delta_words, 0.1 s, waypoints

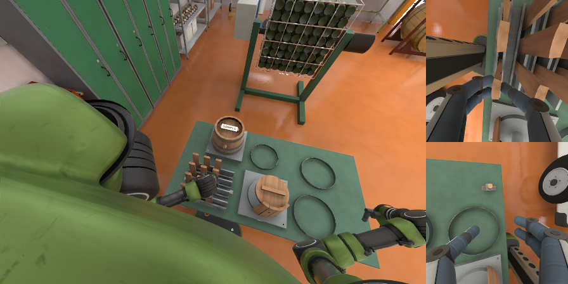R 695 739 -10, 11 94 -33, -26 -30 -92, 59, tips 0 -39 145, 12 37 146, -12 37 146. L -20 816 162, -6 98 -20, 26 20 94, 9, tips 0 13 145, 12 -13 147, -12 -14 146. Base. Camera 1004, 0 86 51, 100 0 0

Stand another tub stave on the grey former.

R right 0 tipaway 0 open 1t500500500i500500500m500500500 L right 25 up 48 near 1 tipaway 0 close 9t500488494i500511496m500510497 B500501500
